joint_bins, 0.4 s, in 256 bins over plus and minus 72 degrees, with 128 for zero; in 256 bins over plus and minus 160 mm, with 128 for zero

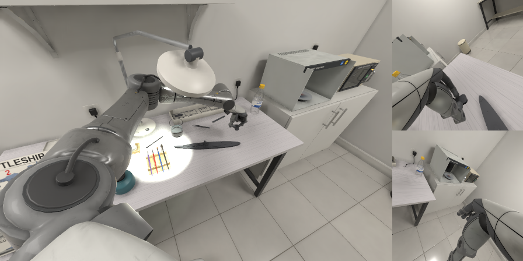R joints 54 68 -25 127 66 -98 58, 603 -303 356, 0 0 -100, 100 0 0, 104, tips 9 -10 133, 25 112 135, 7 113 135, -11 113 131. L joints 72 54 -81 84 88 -38 0, 769 220 101, 1 1 -100, -71 70 1, 4, tips 17 -37 122, 18 -65 123, 7 -48 74, -11 -45 66. Torso joints 671. Base. Head 34 41. Camera 125 47 627, 62 43 -66, 57 -82 0

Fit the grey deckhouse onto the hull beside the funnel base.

128 128 128 128 128 128 128 255 128 128 128 128 128 128 128 128 128 128 128 128 121 124 151 107 168 90 39 0 128 128 128 128 128 128 128 128 128 128 128 128 128 128 128 128 128 128
